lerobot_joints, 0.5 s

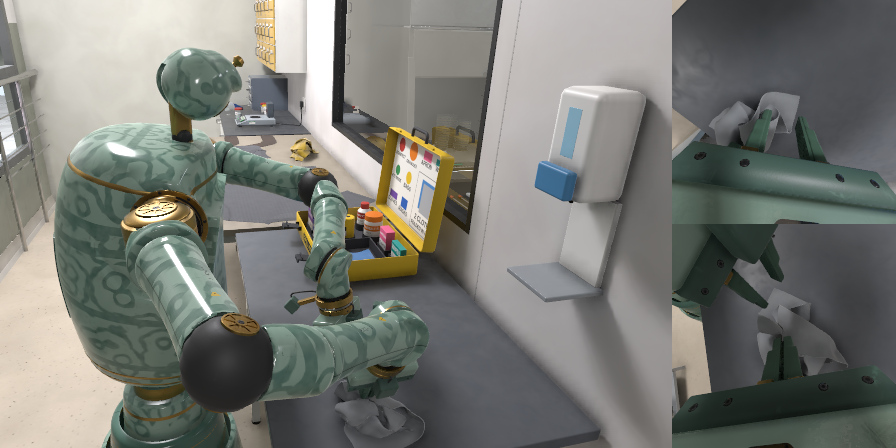R joints 104 75 -113 115 -90 69 -87, 404 -284 72, -6 46 -89, 99 14 1, 2. L joints 93 -19 -100 79 100 -91 94, 384 -198 60, 18 -12 -98, 57 82 1, 34. Torso joints 275. Base. Camera 223 -944 663, 16 91 -38, 99 -16 3
{"right_j1.pos": 104.1, "right_j2.pos": 75.0, "right_j3.pos": -113.4, "right_j4.pos": 115.0, "right_j5.pos": -89.8, "right_j6.pos": 68.9, "right_j7.pos": -87.2, "right_grip.pos": 2, "left_j1.pos": 92.7, "left_j2.pos": -19.2, "left_j3.pos": -100.3, "left_j4.pos": 79.2, "left_j5.pos": 100.0, "left_j6.pos": -90.9, "left_j7.pos": 93.6, "left_grip.pos": 31, "t1.pos": 275.1, "forward.pos": 0.0, "left.pos": 0.0, "turn_left.pos": 0.0}

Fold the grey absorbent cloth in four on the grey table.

{"right_j1.pos": 104.0, "right_j2.pos": 75.1, "right_j3.pos": -113.3, "right_j4.pos": 115.1, "right_j5.pos": -89.7, "right_j6.pos": 68.6, "right_j7.pos": -87.1, "right_grip.pos": 0, "left_j1.pos": 92.5, "left_j2.pos": -19.9, "left_j3.pos": -100.4, "left_j4.pos": 78.3, "left_j5.pos": 100.2, "left_j6.pos": -91.0, "left_j7.pos": 93.7, "left_grip.pos": 31, "t1.pos": 275.2, "forward.pos": 0.0, "left.pos": 0.0, "turn_left.pos": 0.0}
